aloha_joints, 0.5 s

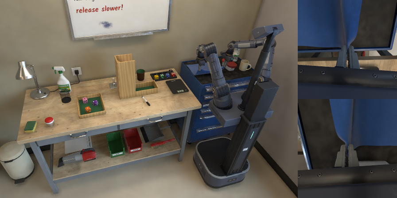R joints 1 33 27 92 -32 66 -59, 483 -100 307, 3 8 -100, 99 11 3, 4. L joints -6 26 3 95 -19 62 -79, 480 177 307, 3 -8 -100, -99 11 -4, 4. Torso joints 567. Base. Camera -1152 1192 1435, 74 -23 -63, -28 -96 3
[-0.113, 0.447, 0.047, 1.652, -0.334, 1.078, -1.373, 0.03, 0.025, 0.582, 0.476, 1.603, -0.565, 1.159, -1.028, 0.04, 0.567, 0.000, 0.000, 0.000]

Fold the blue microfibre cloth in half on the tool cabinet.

[-0.094, 0.626, 0.023, 1.210, -0.205, 1.241, -1.189, 0.00, -0.005, 0.727, 0.421, 1.178, -0.481, 1.283, -0.895, 0.00, 0.567, 0.000, 0.000, 0.000]
